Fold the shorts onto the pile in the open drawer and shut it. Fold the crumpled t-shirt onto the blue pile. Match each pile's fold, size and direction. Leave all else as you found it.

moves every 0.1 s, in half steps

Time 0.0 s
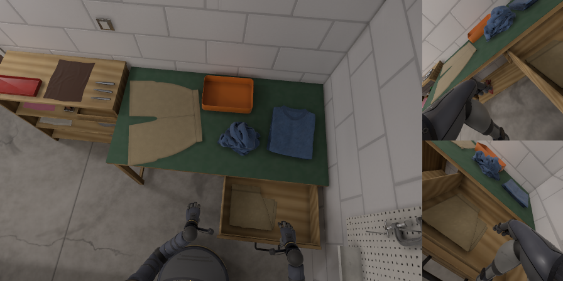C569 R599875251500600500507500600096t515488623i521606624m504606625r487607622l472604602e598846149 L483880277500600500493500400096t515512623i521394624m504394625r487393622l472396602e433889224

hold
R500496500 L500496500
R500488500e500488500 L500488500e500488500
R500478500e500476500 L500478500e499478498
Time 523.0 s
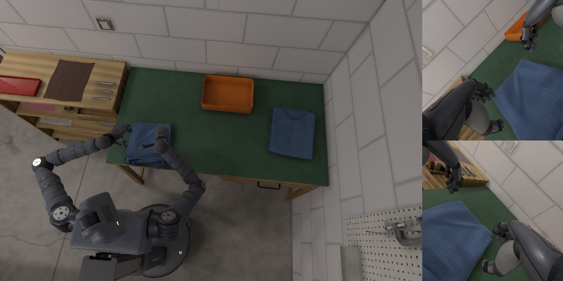C569 R431851386499600509480491598052t515513624i521580625m504580625r488581621l472582610e485851312 L380852389503600508466508406052t515487624i521420626m504420625r488420622l473418609e294810332

R502508550495500499500 L507508547496498500500
R501512556495500499500 L508512551495498503500
R502516557495500499500 L508516551495500503500
R502520557496500500500 L508518551494500501500
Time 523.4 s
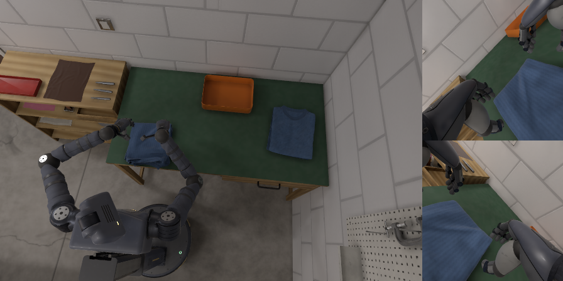C569 R431854399500600504480496598052t515513624i521580625m504580625r488581621l472582610e481847318 L382855401501600503466504406052t515487624i521419625m504419625r488419622l473418609e301810336

R501522556496502500500 L508522551494498501500
R501524553495502499500 L507524550495498503500e536500521
R502528550495500499500 L507530547495500503500e534500517
R502532550495500499500 L507532547494500501500
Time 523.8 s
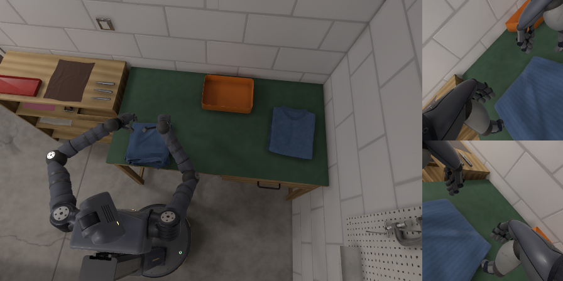C569 R431861410500600499480501598052t515513624i521580625m504580625r488581621l472582610e476843323 L383861411499600498467498406052t515487624i521419625m504419625r488419622l473418609e309811341

R501534548495500499500 L508534544494500501500
R502538546493500500500 L505536544495498503500
R501540541492502498500 L505540539494498501500
R500544539492502498500 L506546536492500502500
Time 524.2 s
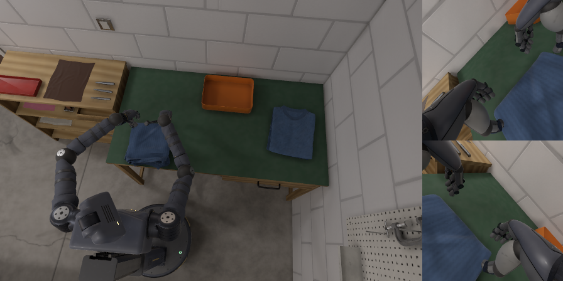C569 R432869420501600492481508598052t515513624i521580625m504580625r488581621l472582610e470837328 L384869420498600492468492406052t515487624i521419625m504419625r488419622l473418609e319813344

R501548532493500497500 L504550530492500502500
R502552522495500499500 L503552521493500504500
R500550512497500499500 L500548512
R500544504 L500542504
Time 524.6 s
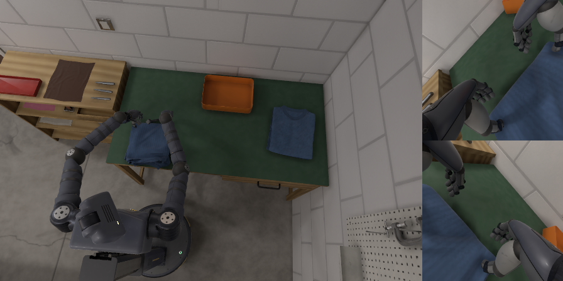C569 R432880424502599488481512597052t515513624i521580625m504580625r488581621l472582610e463834331 L385880425496599488468487406052t515487624i521419625m504419625r488419622l473418609e328817346

R500534500 L500534500
R500522500 L500522500
R500512500 L500512500
hold
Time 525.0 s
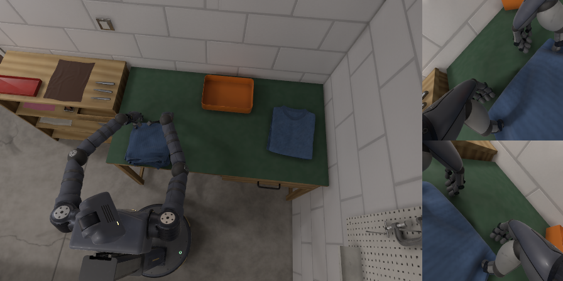C569 R432885424502599488481512597052t515513624i521580625m504580625r488581621l472582610e462835331 L385885425496599488468488406053t515487624i521419625m504419625r488419622l473418609e330820345

hold
hold
hold
hold
hold
hold
Rt500500501
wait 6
Lt500499499
Rt501500499
Lt500499500
hold
hold
hold
Rt499500500
hold
hold
Lt499500500
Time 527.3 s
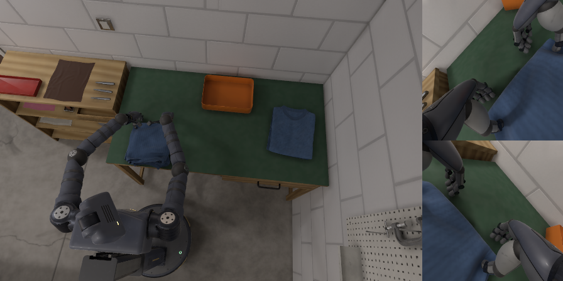C569 R432885424502599488481512597052t515513624i521580625m504580625r488581621l472582610e462835331 L385885425496599488468488406052t515487624i521419625m504419625r488419622l473418609e330820345

Rt500501500
hold
hold
hold
hold
Rt500501500
Rt500500501 Lt500501500
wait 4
Lt501500500
hold
hold
Rt500501499
hold
hold
hold
Lt499499500
hold
hold
Rt499500500
L500502500
L499504498
R500502500 L501506497
